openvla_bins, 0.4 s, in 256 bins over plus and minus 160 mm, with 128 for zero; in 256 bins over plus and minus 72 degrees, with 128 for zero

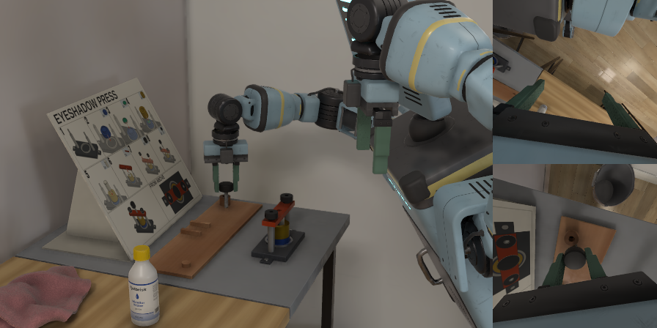R -53 59 1816, 0 95 31, 99 -4 10, 37. L 193 -17 1076, 0 95 31, 4 31 -95, 110. Base. Camera 693, -1 -95 -31

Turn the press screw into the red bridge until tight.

128 125 126 128 123 126 70 128 128 128 128 128 128 255 128 128 128
